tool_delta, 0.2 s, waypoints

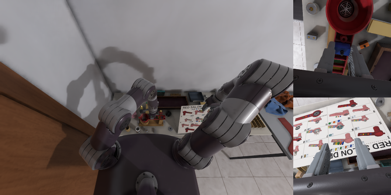R 433 635 326, 0 100 0, -100 0 0, 50. L 45 829 355, 0 100 1, 0 -1 100, 30. Base. Head 0 56. Camera 1732, 0 83 56, 100 0 0

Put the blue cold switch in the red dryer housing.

R500500500500500500511 L500500503500500500495 B500500500 E499499
